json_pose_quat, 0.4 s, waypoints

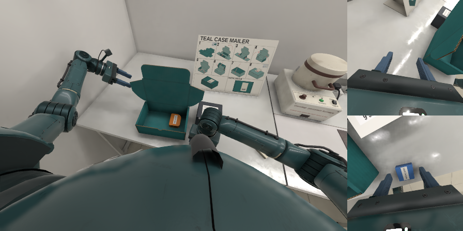R 349 -61 789, -1 0 -100, -21 -98 0, 73. L 597 345 897, 29 -71 -64, -93 -37 -1, 65. Base. Head 11 54. Camera 101 13 1339, 58 11 -81, 18 -98 0
{"right": {"position": [0.349, -0.061, 0.789], "rotation": [0.001, 0.994, -0.107, -0.006], "gripper": 0.073}, "left": {"position": [0.597, 0.345, 0.897], "rotation": [0.235, 0.749, -0.510, 0.351], "gripper": 0.065}, "base": [0.000, 0.000, 0.000], "head": [0.184, 0.943]}

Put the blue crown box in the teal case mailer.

{"right": {"position": [0.349, -0.061, 0.774], "rotation": [-0.001, 0.995, -0.103, -0.004]}, "left": {"position": [0.597, 0.345, 0.898]}}
